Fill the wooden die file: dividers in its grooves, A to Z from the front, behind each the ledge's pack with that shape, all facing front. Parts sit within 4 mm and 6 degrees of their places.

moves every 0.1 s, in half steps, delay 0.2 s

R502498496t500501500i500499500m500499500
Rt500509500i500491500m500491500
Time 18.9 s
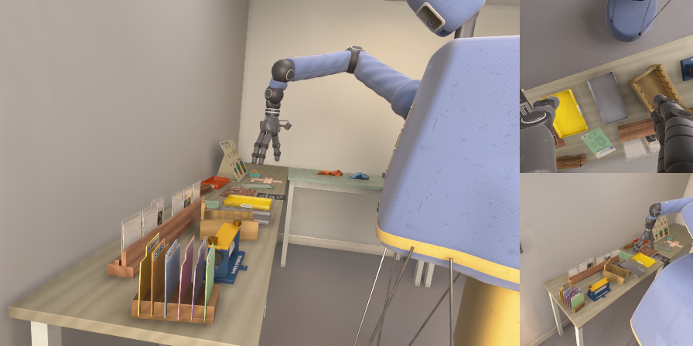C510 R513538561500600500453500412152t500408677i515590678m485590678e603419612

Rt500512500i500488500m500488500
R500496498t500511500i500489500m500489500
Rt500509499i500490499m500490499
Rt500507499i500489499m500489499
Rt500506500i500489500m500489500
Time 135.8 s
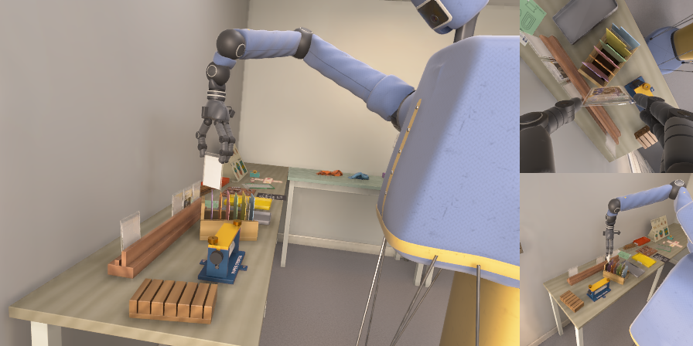C510 R467532503499600500564500423092t500448676i515555678m485570678e541415579

R565504551500564498500e551520561
R561508547500554498500
R553512541502544498500
R543512531502532500500
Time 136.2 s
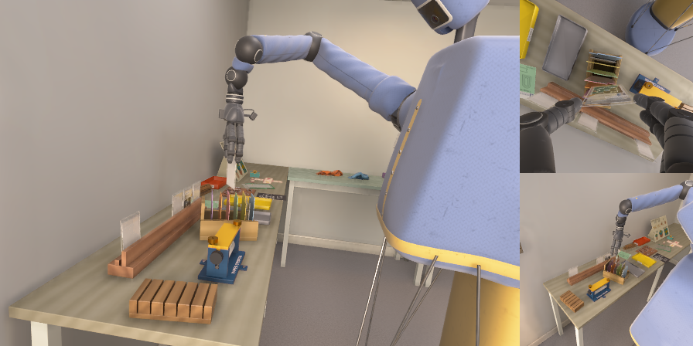C510 R481533514500600500522500402092t500448676i515555678m485570678e553417591

R528510517500518500500
R518506510500508498500
hold
hold
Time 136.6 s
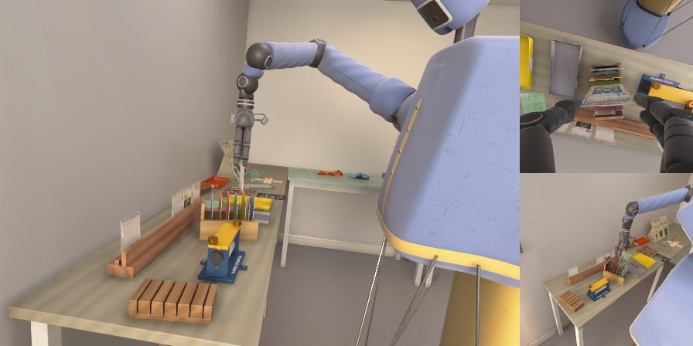C510 R488536520500600500505500400092t500448676i515555678m485570678e558420597

hold
R504502498
R506512500500500502500
R506528500500500504500e502518514
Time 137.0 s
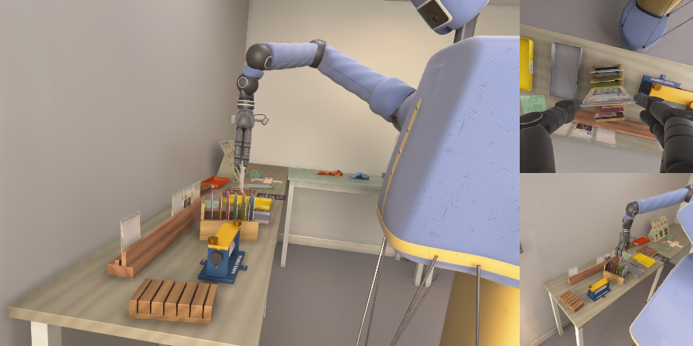C510 R488536520500600500505500400092t500448676i515555678m485570678e558420597

R506544500500502506500e498526516
R506566498e488540518
R506582498e480552518
R504586498500500502500e478554514
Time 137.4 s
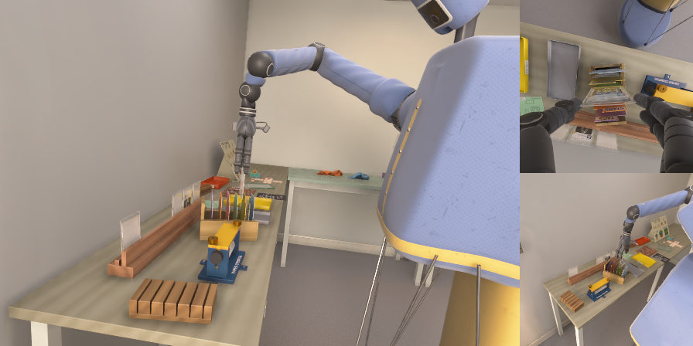C510 R489546520497600500504500400092t500448676i515555678m485570678e556425599

R502576498e480548510
R502554496e486536508
R502532496e494524510
R502514498e500514510
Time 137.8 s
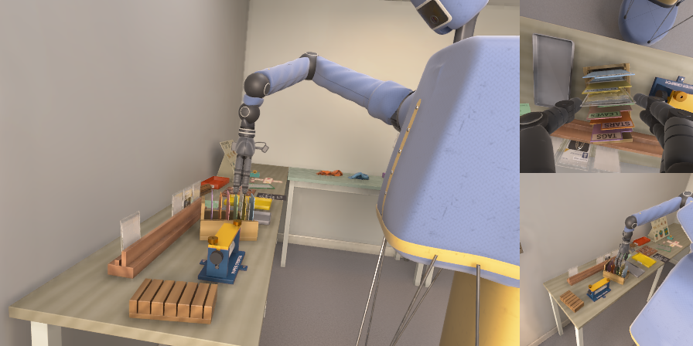C510 R489562520497600500504500400092t500448676i515555678m485570678e551435600

Re502508506
hold
hold
hold
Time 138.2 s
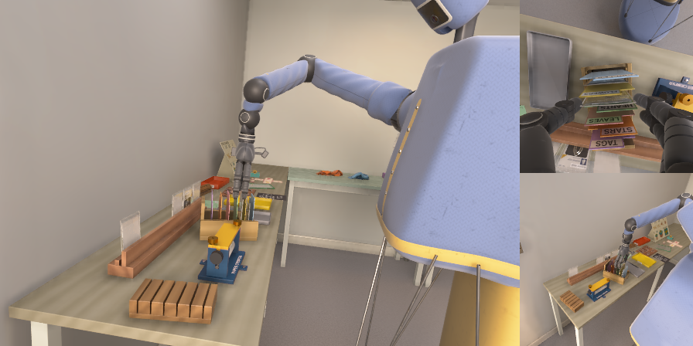C510 R489565520497600500504500400092t500448676i515555678m485570678e550436601

R500500496
R500504496
R498512496
R496520494500498500500
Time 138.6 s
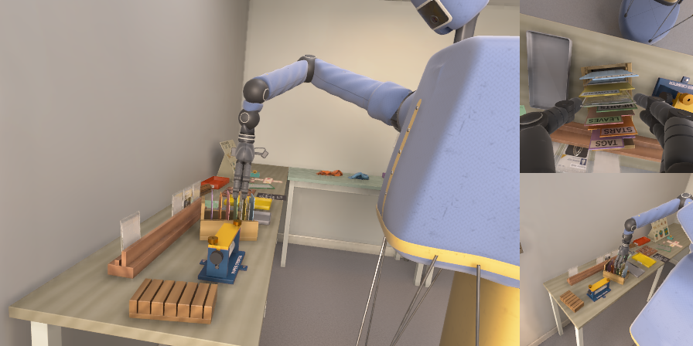C510 R489566520497600500504500400092t500448676i515555678m485570678e550436600

R496526494
R498530496
R500526498e494518504
R502522498e496514504
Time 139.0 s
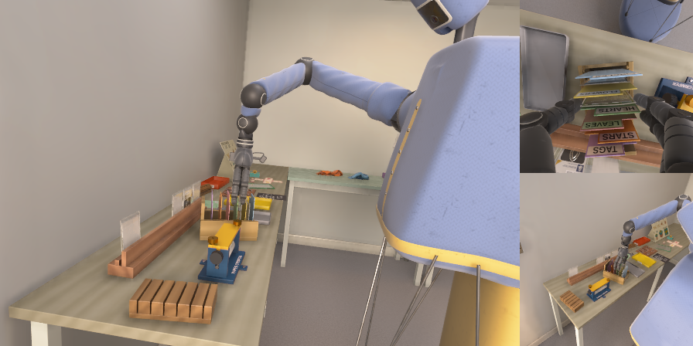C510 R488572520497600500505500400092t500448676i515555678m485570678e547440600

R502514496e498512506
R502508496e498510504
hold
R502500498
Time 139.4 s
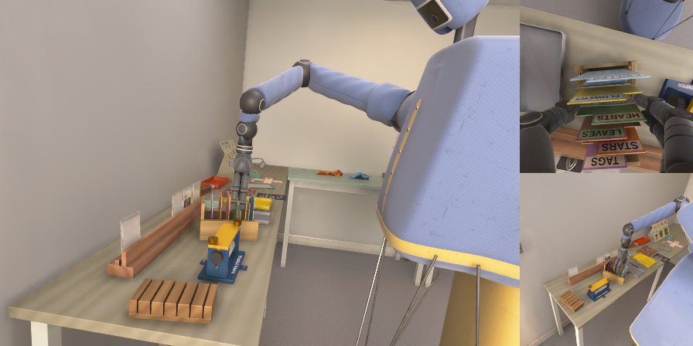C510 R488575520497600500505500400092t500448676i515555678m485570678e546442600

R502500498
hold
hold
R500500498t500501500i500499500
hold
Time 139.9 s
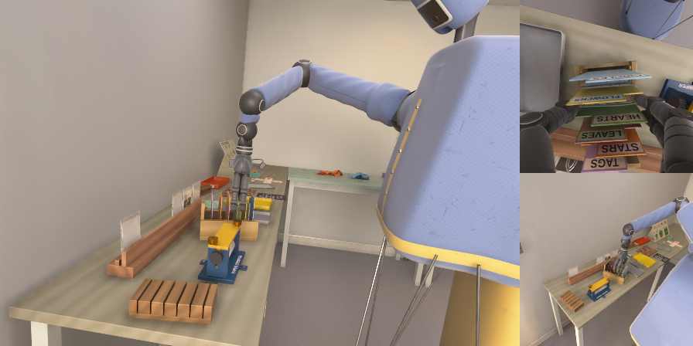C510 R488576520497600500505500400092t500448676i515555678m485570678e546442600

R502502498
Ri500499500
hold
hold
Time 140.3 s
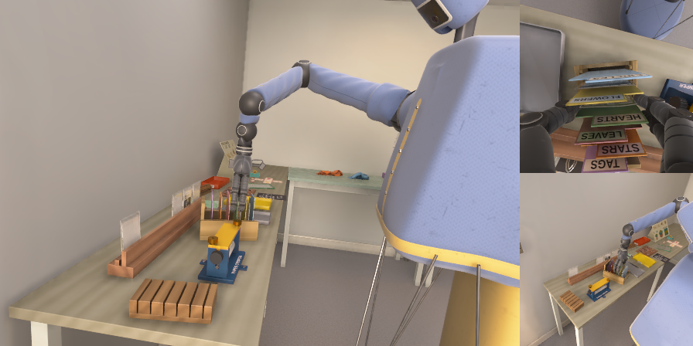C510 R488576520497600500505500400092t500448676i515555678m485570678e545443600

Rt500498500i500499500
Ri500499500
Rt500498500i500499500
Rt500498500i500500501
Rt500498500i500501500
R502498496t500498500i500501500
Rt500498500i500500499
Rt500498500
Rt500498500
Rt500498500
Rt500498500
Rt500498500
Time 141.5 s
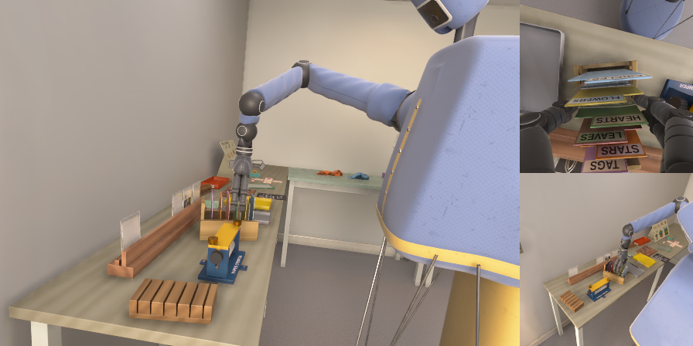C510 R488576520497600500505500400099t500442676i515555677m485570678e545443600

Rt500498500
R502498494t500498499
R502494492t500498499
R502474492t500498499
R502454496t500499500
R504446496
